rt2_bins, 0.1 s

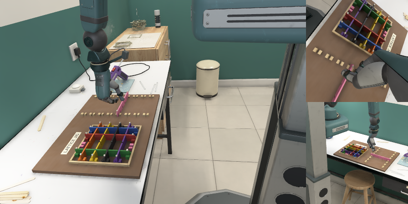R 488 -22 836, 5 -60 -80, 0 80 -60, 0, tips 45 45 118, 21 48 121, 6 40 64. Base. Camera 38 565 1219, 39 -78 -50, -91 -40 -8

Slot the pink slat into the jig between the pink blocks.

0 133 116 127 128 130 130 255 128 128 128 128 128 128 128 128 128 128 128 128
